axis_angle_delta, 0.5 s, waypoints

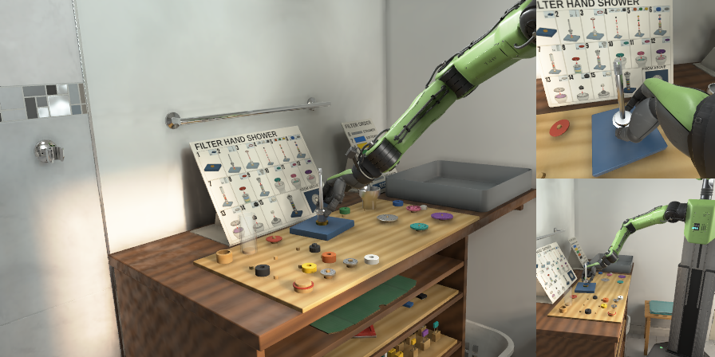R 357 -606 66, 57 -3 -82, -4 -100 0, 21, tips 15 21 124, 14 71 125, 7 44 66, -10 41 58. Base. Camera 914 514 427, -33 -92 -21, -93 35 -6

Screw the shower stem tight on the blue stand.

position: 0.1 0.2 0.1; rotation: 0.02 0.03 -1.00 42.9; gripper: 0.6; thumb: 0.3 2.9 -0.9; index: 0.5 -3.0 -1.0; middle: 0.0 0.1 -0.3; ring: 0.0 0.1 -0.2
base: 0.0 0.0 0.0
